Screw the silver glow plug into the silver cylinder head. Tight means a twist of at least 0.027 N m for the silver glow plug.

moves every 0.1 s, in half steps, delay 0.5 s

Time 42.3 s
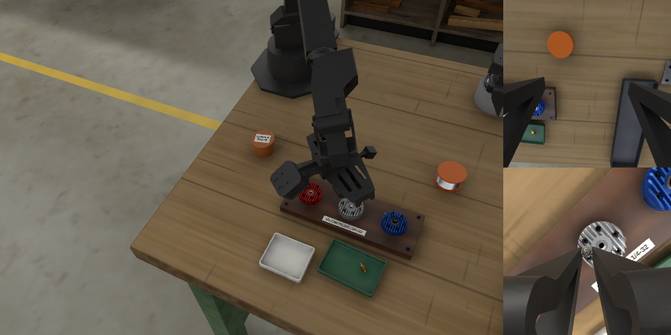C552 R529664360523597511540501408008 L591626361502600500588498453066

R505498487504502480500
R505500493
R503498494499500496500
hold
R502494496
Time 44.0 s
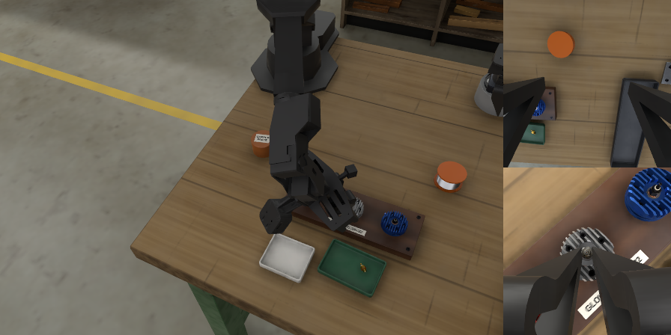C552 R530668357550584521539499408008 L591626361502600500588498453066

hold
R504502499499500501500
R503498497
R503498494
R503500494497500503500
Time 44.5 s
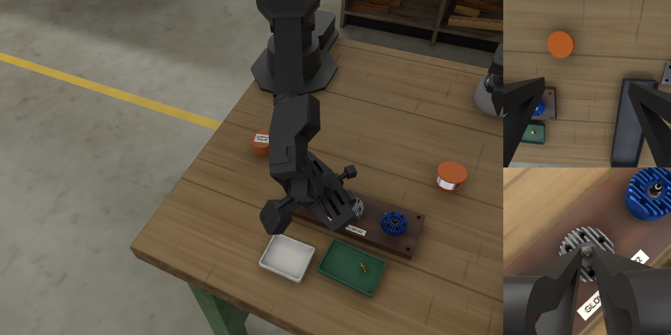C552 R530668357551584520539499408008 L591626361502600500588498453066

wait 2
R503492494497500500504
R502486493
hold
R502486493
hold
R502484493494500500500
R502476490493500501500
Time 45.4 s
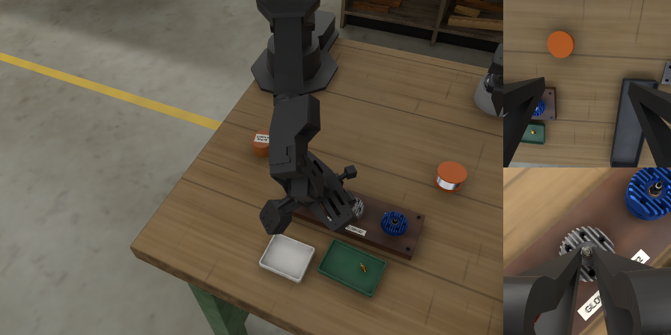C552 R530668357550584521539499408010 L591626361502600500588498453066

R502468490491500503500
R503466492491500505500
R503464494488500511500
R503462494485500519500
R503464494481500526500
R504468496479500533500
R506470495477498537503
R506470497476498539500
R504472496476498539500
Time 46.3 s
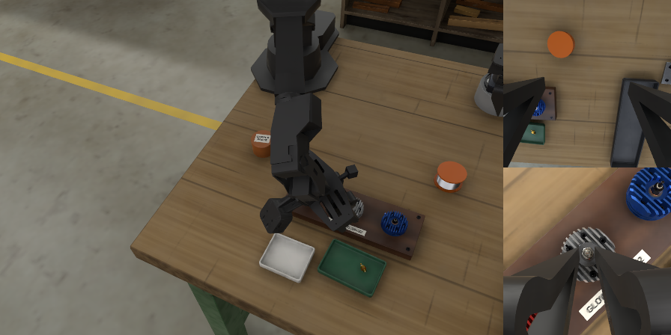C552 R530667357548586520538500408012 L591626361502600500588498453066

R503472497476498539500
R502474496479498539503
R502474496479498533500
R503476494483496526500
R500478494
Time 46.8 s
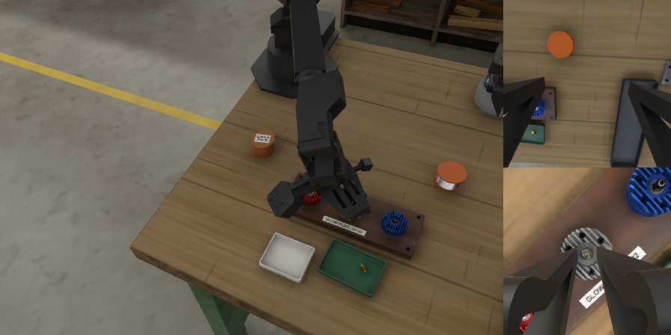C552 R531666357526596511538500407015 L591626361502600500588498453066

R499480496490498510500
hold
hold
hold
hold
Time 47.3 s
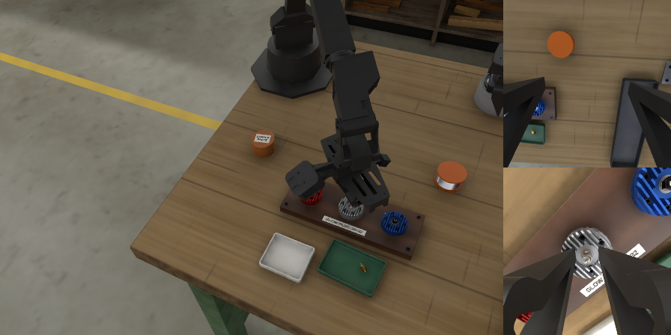C552 R532667358503600502539501408018 L591626361502600500588498453066

R500474494
R499474493
R499476493
R500480492496492498500
R500482492496454498500
R500482492496410498500
R500482492493376498500
R502482490493366498500
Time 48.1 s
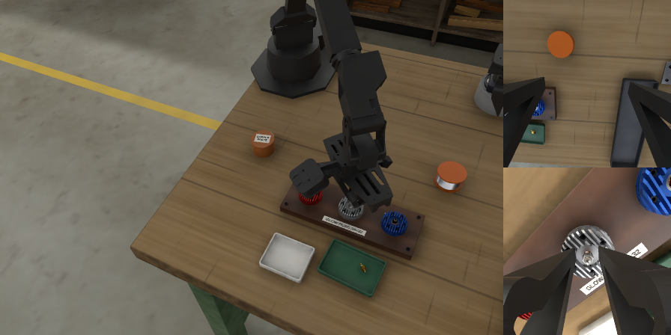C552 R531667358500600502539501408018 L591626361502600500588498453066

R502482490493362498500
R500482492493360498500
R500482492493360498500
R500482492493360498500
R500482494494362500500
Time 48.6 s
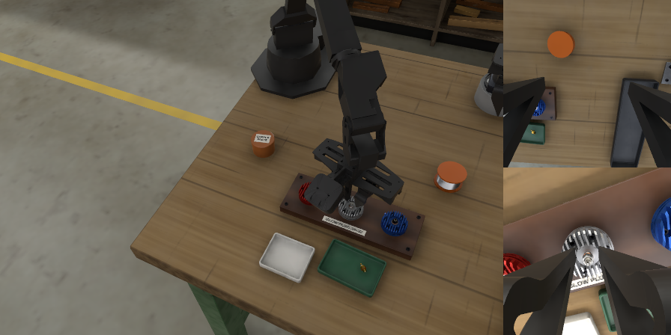C552 R531667358500600502586501449018 L591626361502600500588498453066

R500482494494362500500
R500482494494362500500
R500482494494360500500
R500482494494362500500
R500482494494360497500
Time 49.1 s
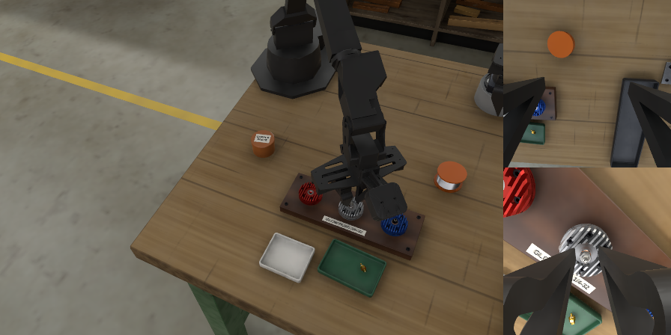C552 R531667357500600501587499548018 L591626361502600500588498453066

R502482493494362497500
R502482493494362497500
R499482493493362498500
R499482493494368500500
R499482493494408500500
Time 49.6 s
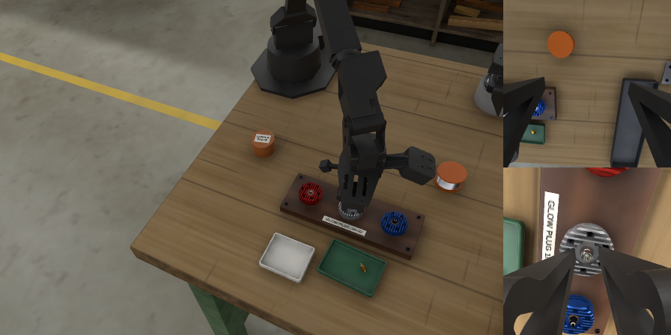C552 R531667357500600501503499600018 L591626361502600500588498453066

R499482493494452500500
hold
hold
R499482493496500498497
hold
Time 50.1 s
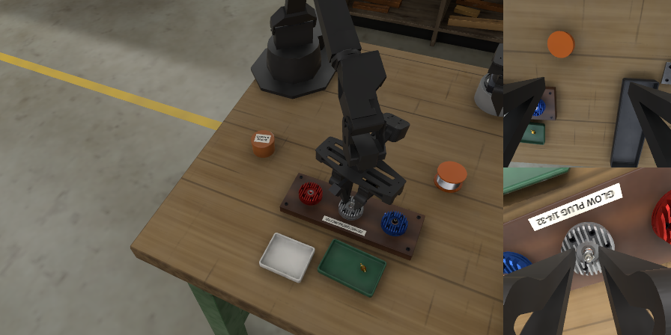C552 R531667357501600501419500558018 L591626361502600500588498453066

R499482493496500498497
hold
R502482493494500500497
hold
R502482493494500500497
